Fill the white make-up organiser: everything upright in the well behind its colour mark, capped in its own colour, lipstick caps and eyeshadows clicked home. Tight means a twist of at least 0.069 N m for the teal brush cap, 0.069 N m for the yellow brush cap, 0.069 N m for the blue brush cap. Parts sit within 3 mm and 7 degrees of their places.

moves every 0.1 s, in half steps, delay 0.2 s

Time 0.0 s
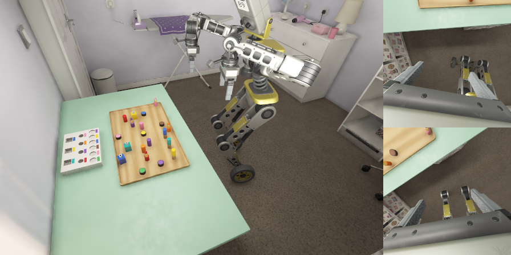C542 R500634524500600500488500599110e509590595 L539624444500600500488500599110e605585419

hold
B500500504
B500500515
B500500531
L502500498 B500500546
R502500498 B500500557
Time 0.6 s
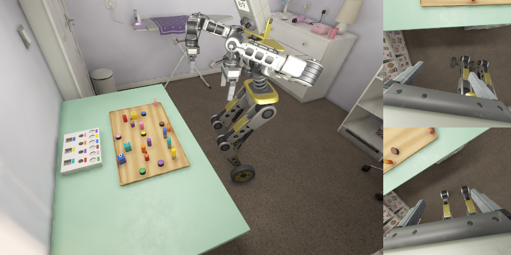C542 R500634521500600500485500599110e508590594 L542624442500600500486500599110e607585419

B500500565
R500500498 L502500500 B500500571
R500500498 B500500573
B500500571
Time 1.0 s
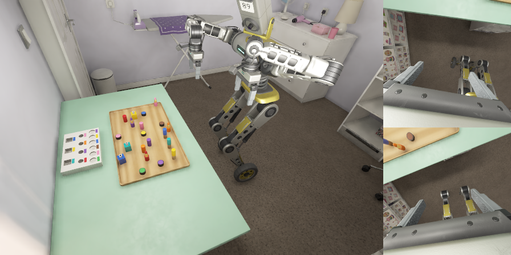C542 R506634504500600500468500595110e501590578 L561624434500600500468500595110e627586422

B500500566
B500500557
B500500546
L498500500 B500500532
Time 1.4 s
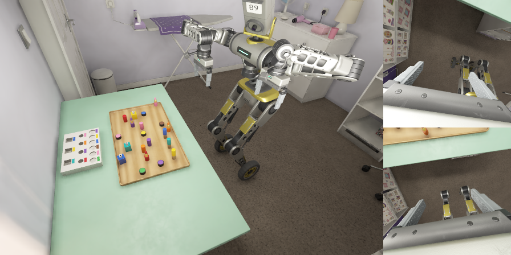C542 R517634486500600500449500586110e496590557 L585624429500600500450500586110e653586431

R498500502 B500500516
L498500500 B502500507
R498500502 B508500511
B516500522
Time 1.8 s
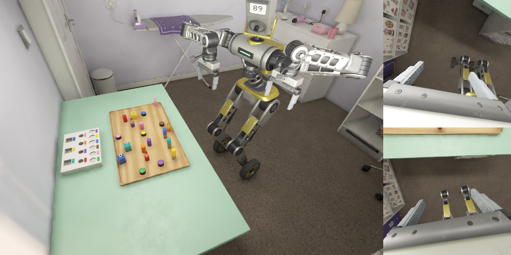C542 R522634480500600500443500582110e496590546 L595624428500600500443500582110e664586437

B524501535
B532501546
R500500498 B538502555
B544502563
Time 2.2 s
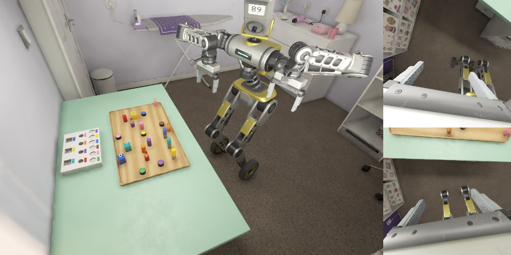C542 R521634469500600500436500577110e491590536 L597623423500600500436500577110e665586438

R502500498 L502500500 B548503569
B551504574
B553504577
L502502498 B554504579
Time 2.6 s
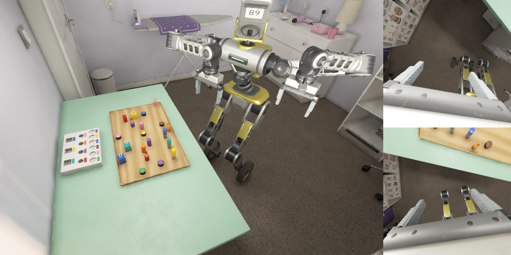C542 R522634443500600500423500563110e480590505 L606623413500600500423500564110e670586440

B554504579
B553504576
B550503572
B545503566
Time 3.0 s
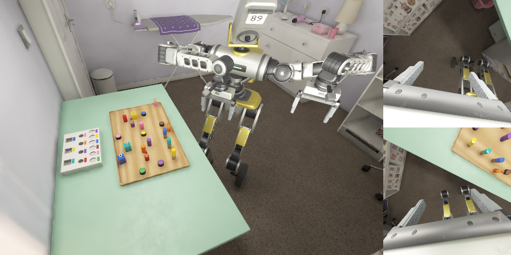C542 R530634412500600500410500544110e475590463 L619624403500600500410500544110e675586444

B540502559
B534502550
L498500500 B528501541
B520501530
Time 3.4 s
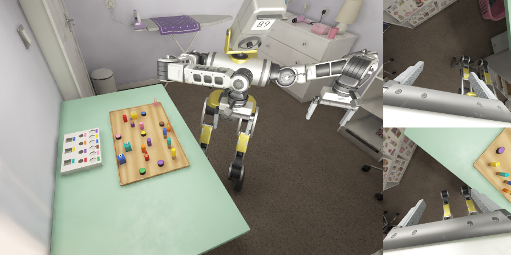C542 R543634389500600500403500526110e479590427 L632624397500600500403500526110e679586448

R498500502 B512500518
hold
L498498502
hold
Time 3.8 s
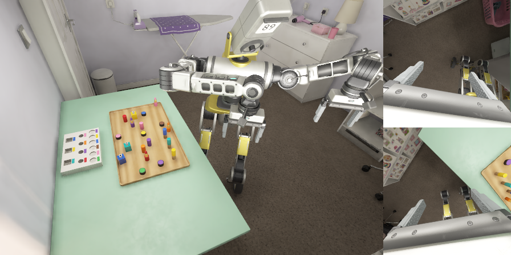C542 R549634381500600500402500518110e483590410 L637624395500600500402500518110e680586451

hold
hold
R484500503500502500500
R463500508500506500494
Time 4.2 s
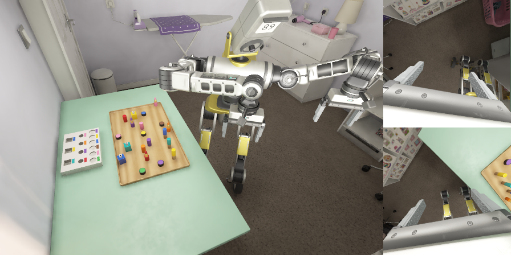C542 R548634381500600500402500518110e483590410 L637624395500600500402500518110e680586451

R437500512500510500500
R417500517500512500494
R403500520500514500500
R397500520500516500495
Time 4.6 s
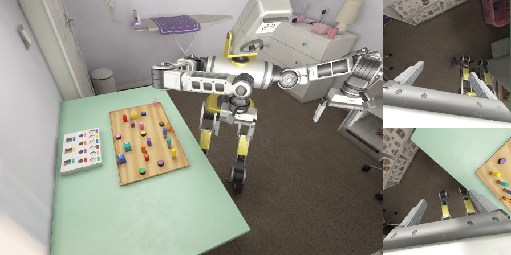C542 R539634383500600500403500523099e476591412 L637624395500600500402500518110e680586451

R395500520502518500500
R394500522502516500495
R394500522500516502500e426508564
R395500520500516502496e432506568
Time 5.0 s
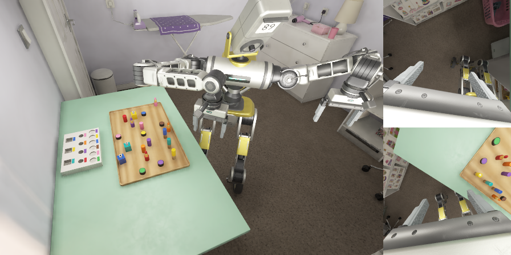C542 R516634388501600500406501535089e457593422 L637624395500600500402500518110e680586451

R395500520502516500500
R395500520502516500495
R394500522500516500500
R394500522500516502495
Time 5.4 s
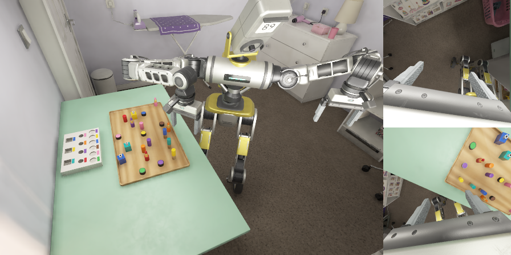C542 R494635392501600500411501546080e442596437 L637624395500600500402500518110e680586451

R395500520500516502500
R395500520500518502495
R394502522500518500500
R395504520500516500495
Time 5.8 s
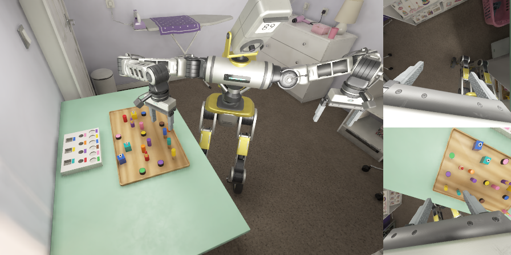C542 R471635397500600500417500556070e433600452 L637624395500600500402500518110e680586450

R395506520500516500500e487508555
R395510520502516502495
R397514520500516502500
R397520520500516500495
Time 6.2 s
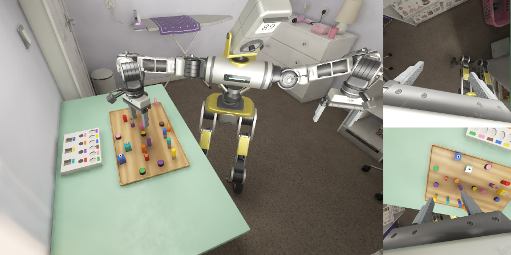C542 R448636402501600500425501566060e428604466 L637624395500600500402500518110e680586451

R397524520500516500500
R399528520500516502496
R401534520500516502500
R403538518500516502495
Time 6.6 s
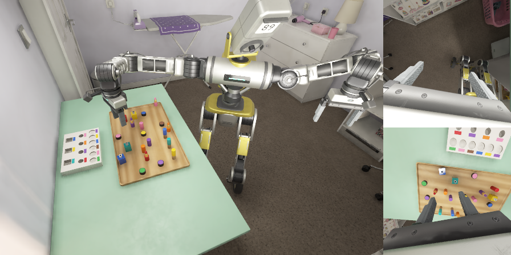C542 R426640407501600500434501575051e427607475 L637624395500600500402500518110e680586451

R405544518500518500500
R409552519500518500495
R413560517500516502500
R419566515500516502495
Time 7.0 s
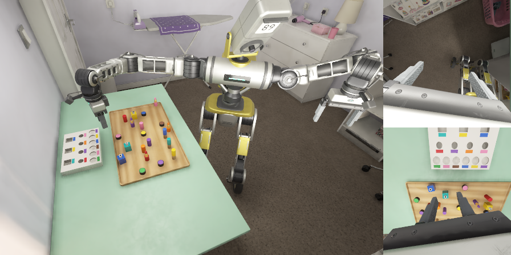C542 R405649411501600500444500583041e427609478 L637624395500600500402500518110e680586451

R427574512500516502500
R437582510500516502496
R453588507500516500500
R468588504498514500500e501512480
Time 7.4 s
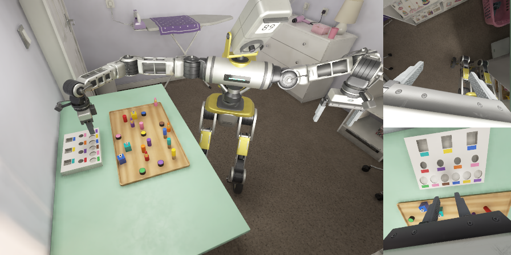C542 R388664415500600500454500589032e427611476 L637624395500600500402500518110e680586451

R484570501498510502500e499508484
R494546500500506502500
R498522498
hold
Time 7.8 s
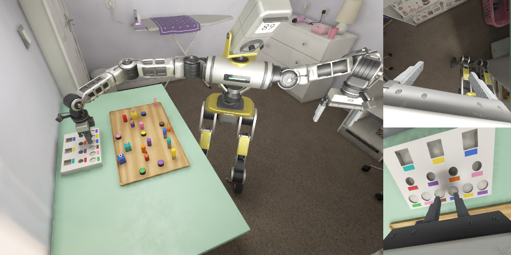C542 R382680416500600500462500593032e427614472 L636624395500600500402500518110e680586451

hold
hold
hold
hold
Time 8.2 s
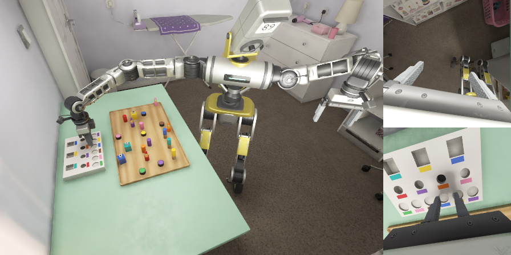C542 R382682416500600500463500593032e427614470 L637624395500600500402500518110e680586451

hold
R504502508500498500538
R507506516
R509510521500498500500
R507514518500496500500
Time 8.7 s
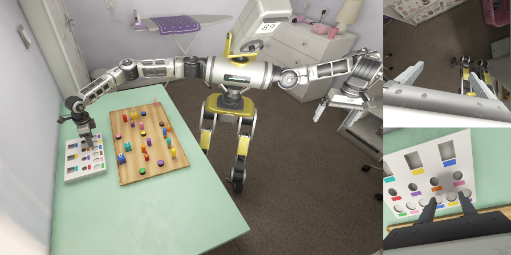C542 R383682417500600500462500592067e427614471 L637624395500600500402500518110e680586451

R503516510
R502516504
R502516500
R500516500
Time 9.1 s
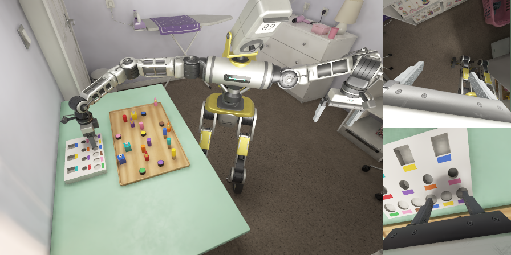C542 R384685420500600500460500592070e427614476 L637624395500600500402500518110e680586451

R500512500
R500508500
hold
hold
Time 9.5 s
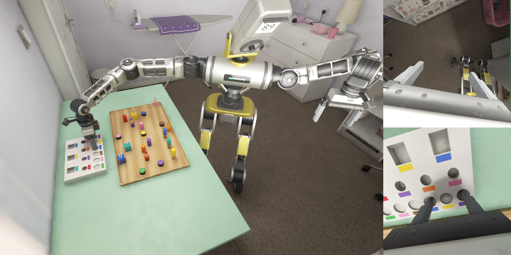C542 R384688420500600500460500592070e427615475 L637624395500600500402500518110e680586451

hold
R502500504
R503500512
R505500520
R506500526
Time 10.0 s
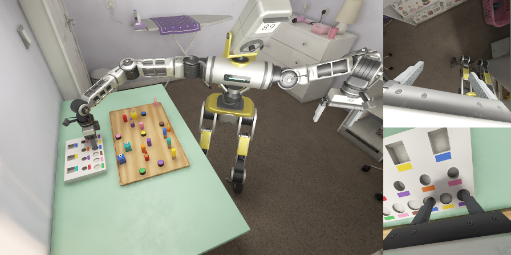C542 R384688420500600500460500592070e427615475 L637624395500600500402500518110e680586451

R510500531
R516502541
R515502547
R511502547
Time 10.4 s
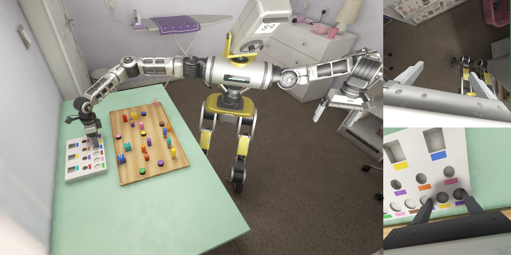C542 R385688423499600498461502592069e427614481 L636624395500600500402500518110e680586451

R508502537
R504502530
hold
R499498518
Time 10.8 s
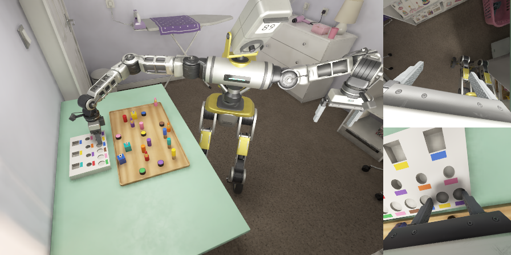C542 R387688428499600497460502592069e427614487 L637624395500600500402500518110e680586451

R499492514
R499484512
R500478508
R498478506
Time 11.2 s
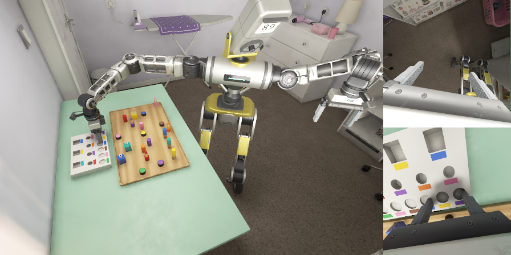C542 R387688430500600499460501592069e427614488 L636624395500600500402500518110e680586450

R500488500
hold
hold
hold
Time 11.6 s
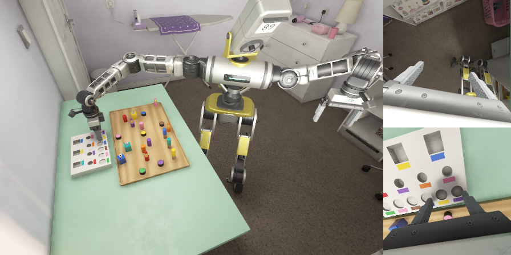C542 R387684431500600500460500592070e427613489 L636624395500600500402500518110e680586450

R500484498500502500500
R506466494500504500496
R525450479500508500500
R548444463500514500492
R567454448500518500500
